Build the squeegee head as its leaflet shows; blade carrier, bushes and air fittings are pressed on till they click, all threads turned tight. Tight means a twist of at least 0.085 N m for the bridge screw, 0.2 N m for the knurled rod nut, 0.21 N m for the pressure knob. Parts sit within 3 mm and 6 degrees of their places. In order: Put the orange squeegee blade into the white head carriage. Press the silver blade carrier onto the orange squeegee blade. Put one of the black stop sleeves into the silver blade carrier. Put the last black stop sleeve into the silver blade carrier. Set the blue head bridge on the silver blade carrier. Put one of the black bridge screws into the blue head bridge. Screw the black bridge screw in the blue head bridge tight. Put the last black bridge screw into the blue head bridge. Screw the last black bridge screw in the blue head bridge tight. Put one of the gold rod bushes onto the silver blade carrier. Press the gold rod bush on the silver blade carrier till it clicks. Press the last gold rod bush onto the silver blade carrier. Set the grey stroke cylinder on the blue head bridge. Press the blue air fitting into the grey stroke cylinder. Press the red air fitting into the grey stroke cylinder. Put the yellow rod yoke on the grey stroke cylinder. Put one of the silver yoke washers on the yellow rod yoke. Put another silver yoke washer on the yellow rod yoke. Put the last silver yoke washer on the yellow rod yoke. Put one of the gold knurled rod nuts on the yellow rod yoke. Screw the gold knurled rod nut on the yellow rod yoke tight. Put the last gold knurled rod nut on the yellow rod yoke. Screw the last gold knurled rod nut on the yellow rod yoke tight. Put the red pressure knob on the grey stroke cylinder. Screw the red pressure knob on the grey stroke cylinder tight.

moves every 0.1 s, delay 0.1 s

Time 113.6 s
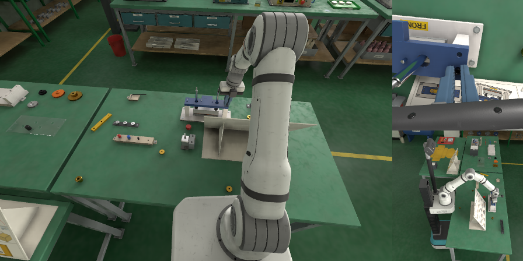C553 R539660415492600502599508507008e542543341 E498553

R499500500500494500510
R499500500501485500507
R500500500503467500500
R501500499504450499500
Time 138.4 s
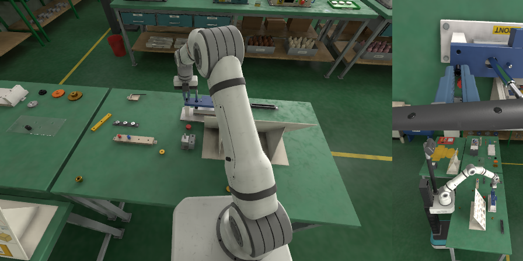C553 R487657419500600500600500503009e514551344 E498553

hold
R500501500
R500502500
R500505500
R500507500
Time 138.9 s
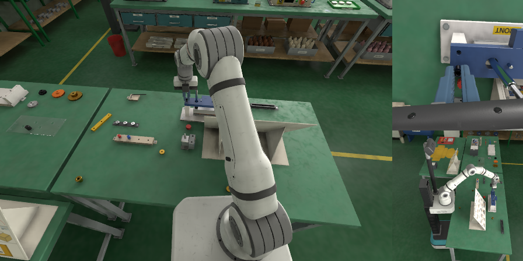C553 R487658419500600500600500503009e514551344 E498553

R500506499
R500504499500504500500
R499502499500523498500
R499501499501544497500
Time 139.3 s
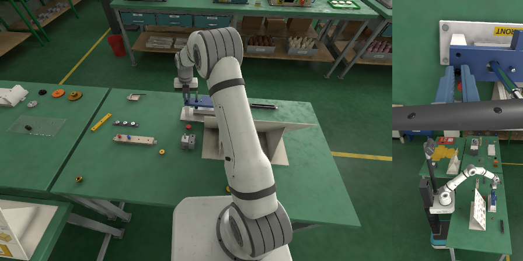C553 R487660419500600500600500501009e513552344 E498553

R499501499501556496500
R499501499502558496500
R499501499503559496500
R499501499504559496500
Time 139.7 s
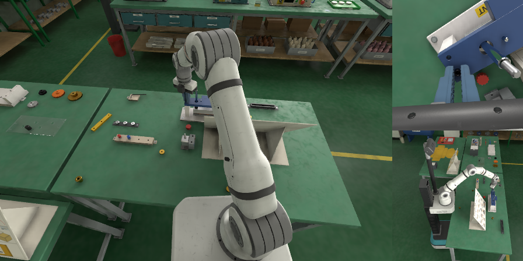C553 R487660419505600500579496438009e512553345 E498553

R499501499504559498500
R499501499505559500500
R498501499505559500500
R499501499505559500500
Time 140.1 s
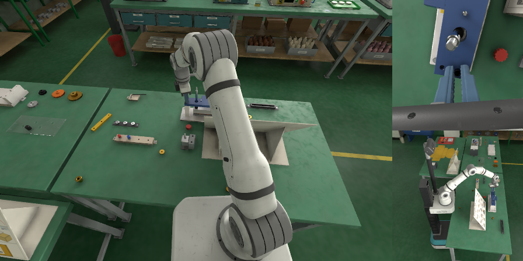C553 R487660419508600500509500400009e511553345 E498553

R499501499505559501500
R499501499505559501500
R499501500505559501500
R499501500505559500500
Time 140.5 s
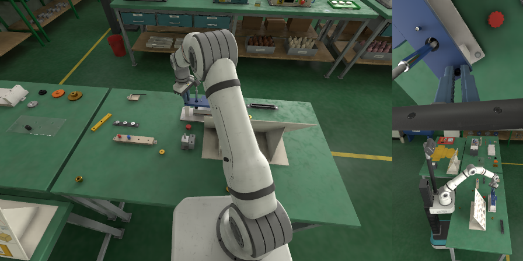C553 R487660419508600500434506425009e511553345 E498553

R499501500505559500500
R499501500505559500500
R499501500505559500500
R499501500506559500500
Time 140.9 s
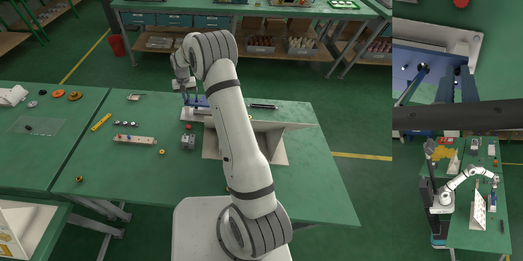C553 R487660419508600500400508496009e511553345 E498553

R499501500506559500500
R499501500505559500500
R499501500505558500500
R499501500505558500500
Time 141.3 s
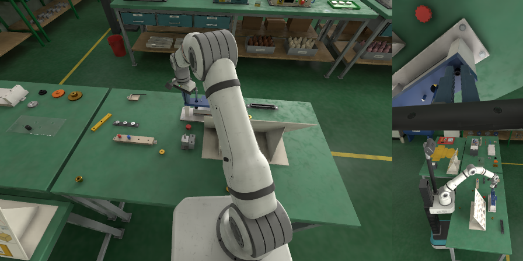C553 R487660419508600500429506570009e511553345 E498553

R499501500506559500500
R499501500506559501500
R499501500506559501500
R499501500505559501500
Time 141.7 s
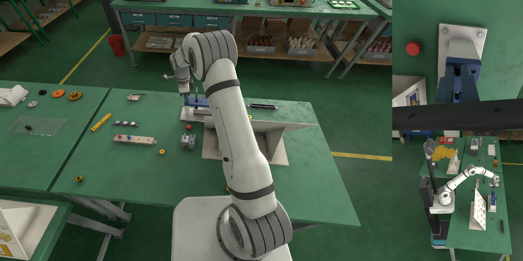C553 R487660419509600500501500600009e511553345 E498553

R499501499505559500500
R499501499505555500500
R499501499504536500500
R499501499502516500500
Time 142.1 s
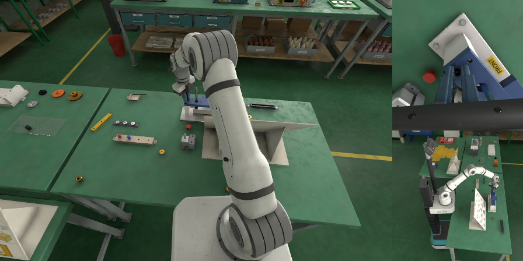C553 R487660419508600500572494569009e511553345 E498553

hold
hold
R499501499499494500510
R499501499498485500506
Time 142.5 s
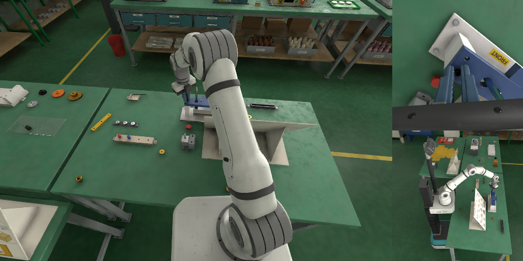C553 R487660419508600501581493558009e511553345 E498553

R499500500497467500500
R500499500496451500500
R501498500495441500500
R501498500495439500500
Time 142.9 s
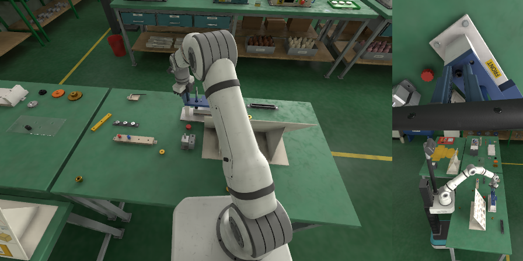C553 R487660419508600500551495586015e511553345 E498553

R500498500495438500500
R500499500494438500500
R500499500494439500500
R500499500494439500500
